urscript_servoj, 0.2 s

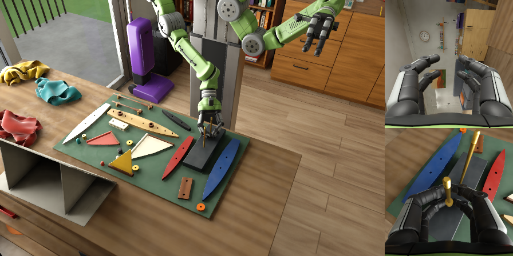R joints -59 -19 53 46 135 48 -56, 425 210 62, 63 38 -68, 51 -86 0, 0, tips 18 -7 142, 18 3 141, -18 12 145, -18 -12 145. L joints 88 -24 54 107 123 -113 -6, 339 480 495, 100 0 -8, -8 0 -100, 35, tips 18 26 147, 18 -25 146, -18 -25 146, -18 25 146. Torso joints 814. Base. Camera 1243 534 935, -65 -32 -69, -45 89 1
servoj([-1.0350, -0.3314, 0.9256, 0.7992, 2.3536, 0.8301, -0.9781]) # right
rq_move(255) # right
set_thumb([0.018, -0.007, 0.142]) # right
set_index([0.018, 0.003, 0.141]) # right
set_middle([-0.018, 0.012, 0.145]) # right
set_ring([-0.018, -0.012, 0.145]) # right
servoj([1.5428, -0.4254, 0.9471, 1.8663, 2.1389, -1.9702, -0.1065]) # left
rq_move(185) # left
set_thumb([0.018, 0.026, 0.147]) # left
set_index([0.018, -0.025, 0.146]) # left
set_middle([-0.018, -0.025, 0.146]) # left
set_ring([-0.018, 0.025, 0.146]) # left
set_torso([0.814])
set_base([0.000, 0.000, 0.0000])

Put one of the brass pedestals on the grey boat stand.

servoj([-1.0352, -0.3291, 0.9231, 0.7965, 2.3545, 0.8293, -0.9772]) # right
set_thumb([0.018, -0.011, 0.143]) # right
set_index([0.018, 0.007, 0.143]) # right
set_middle([-0.018, 0.003, 0.142]) # right
set_ring([-0.018, -0.003, 0.142]) # right
servoj([1.5422, -0.4240, 0.9470, 1.8647, 2.1383, -1.9697, -0.1067]) # left
set_thumb([0.018, 0.026, 0.146]) # left
set_index([0.018, -0.026, 0.146]) # left
set_middle([-0.018, -0.026, 0.146]) # left
set_ring([-0.018, 0.026, 0.147]) # left
set_base([0.000, 0.000, 0.0001])
